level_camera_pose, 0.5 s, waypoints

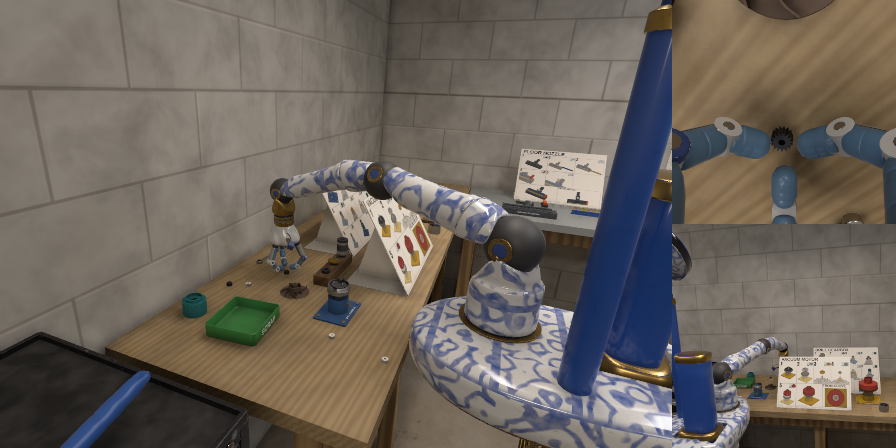R -138 538 1125, 3 100 3, -98 2 20, 22, tips 0 -19 133, 17 9 132, -16 10 133. Base. Camera 1416, 1 32 95, 100 -3 0
R465634531503600503402502520022t500500500i500500500m500500500 B500500500

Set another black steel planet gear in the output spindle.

R466638531504600504402503520022
